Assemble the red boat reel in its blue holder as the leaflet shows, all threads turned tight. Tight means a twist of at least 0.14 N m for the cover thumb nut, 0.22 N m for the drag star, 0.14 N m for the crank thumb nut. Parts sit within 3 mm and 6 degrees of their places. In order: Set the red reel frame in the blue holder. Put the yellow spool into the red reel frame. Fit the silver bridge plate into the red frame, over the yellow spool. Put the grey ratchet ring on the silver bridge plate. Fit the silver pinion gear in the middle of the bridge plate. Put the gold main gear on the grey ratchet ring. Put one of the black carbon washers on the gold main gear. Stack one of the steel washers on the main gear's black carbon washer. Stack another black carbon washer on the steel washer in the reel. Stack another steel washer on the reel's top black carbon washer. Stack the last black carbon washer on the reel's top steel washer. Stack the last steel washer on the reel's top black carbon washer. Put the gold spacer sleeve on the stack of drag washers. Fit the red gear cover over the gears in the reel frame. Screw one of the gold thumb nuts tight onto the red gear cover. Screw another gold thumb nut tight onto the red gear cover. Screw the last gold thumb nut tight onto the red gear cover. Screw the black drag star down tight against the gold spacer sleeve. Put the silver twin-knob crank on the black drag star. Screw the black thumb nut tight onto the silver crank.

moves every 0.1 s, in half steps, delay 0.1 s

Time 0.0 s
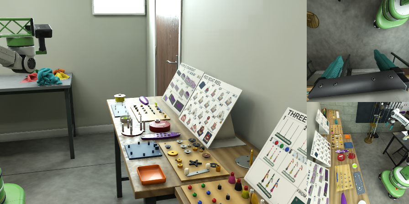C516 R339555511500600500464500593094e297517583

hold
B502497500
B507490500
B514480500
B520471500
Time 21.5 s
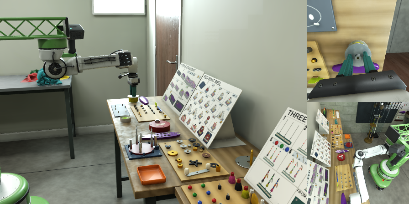C516 R463624751500600500463500593032e456549667

hold
hold
hold
hold
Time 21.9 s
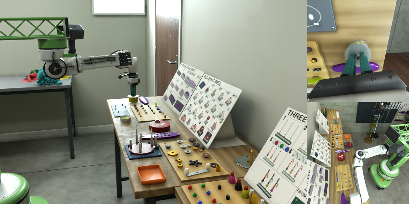C516 R463624751500600500463500593017e456549667

hold
R500484500
R500460500e499472499
R500434500e498458496
R500418497e498454496
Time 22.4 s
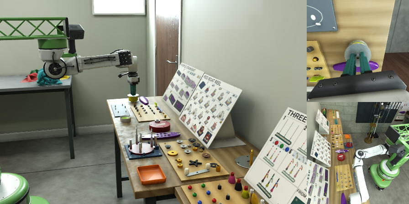C516 R464619752500600500463500593017e456544667

R502416480e503450476
R506426449
R510440417
R511454396499498501500e522460398
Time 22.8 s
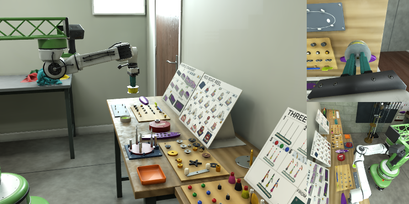C516 R464604745501600500463500593017e459535656

R512462383e519464387
R512468381e512468383
R513474379e505474382
R513478379e496476383
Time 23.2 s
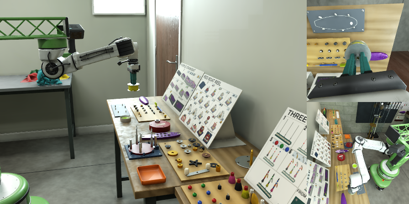C516 R466597724501600500462500593017e461529639

R513480379e489480382
R513482379499498501500e482482383
R513484379e475486385
R514486378e468488387
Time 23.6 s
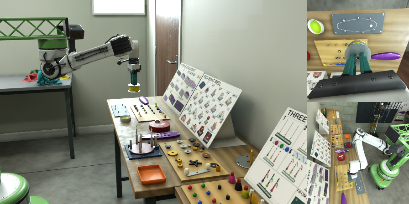C516 R469593699500600500462500592017e459525614

R514486378e461492388
R513486379e456494392
R513488379500498500500e449498396
R513490379e442500398
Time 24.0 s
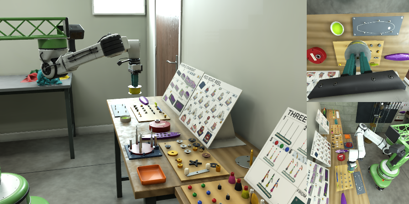C516 R472590671500600500461500592017e449523585

R513492379e438504405
R513492379e435504414
R513492379e433506419
R512492378e430510425
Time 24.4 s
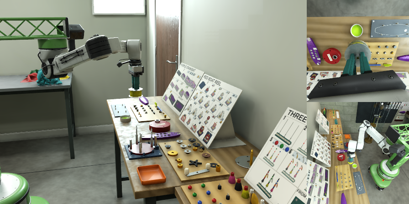C516 R475588646500600500460500592017e435524567

R513494379e431512434
R513496379500498500500e431510442
R513496379
R513498379
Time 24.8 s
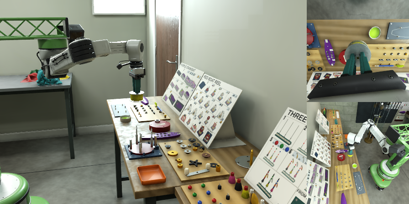C516 R478587621500600501460499591017e421527553

R513498379
R513500379497500500500e442510466
R513502379e449510473
R513502379e456514476
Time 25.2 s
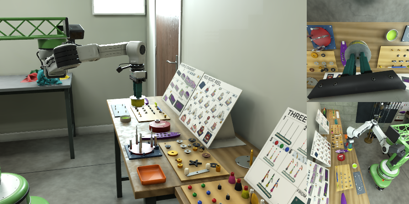C516 R481587595500600500459500591017e409530546

R513504379500498500500e464518480
R513506379e468516484
R513512379e474518487
R513514379e483520489
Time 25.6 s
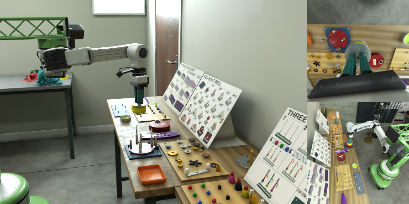C516 R484589570500600501458499591017e402534542

R512522392e491522492
R510530412e497522494
R507538442
R503544473
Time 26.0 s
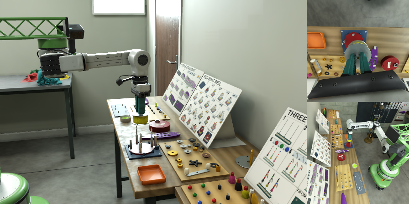C516 R486594549500600501459499591017e401539541

R500542494
R501528501
R500514503
hold
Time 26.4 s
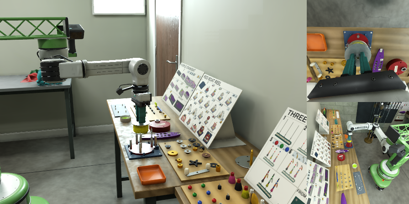C516 R486601547500600500459500591017e401543540

hold
R500498500
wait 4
R500500500
hold
R500504500
R500508500
